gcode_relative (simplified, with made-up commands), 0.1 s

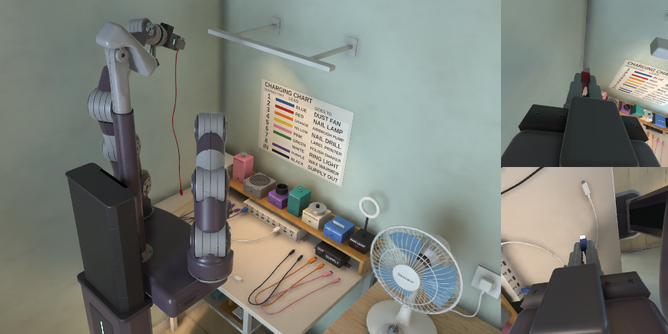R 259 -26 105, -2 -25 -97, -100 6 0, 11. L 378 319 675, 87 27 -42, 25 -96 -10, 15. Base. Camera -642 -956 1154, 64 57 -51, 69 -73 4

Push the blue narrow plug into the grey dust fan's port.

T1 G91 G1 X2.5 Y-5.6 Z17.7 A-0.6 B-0.2 C4.3 S0.0
T2 G91 G1 X-0.3 Y-0.3 Z0.1 A0.0 B0.0 C0.0 S0.0
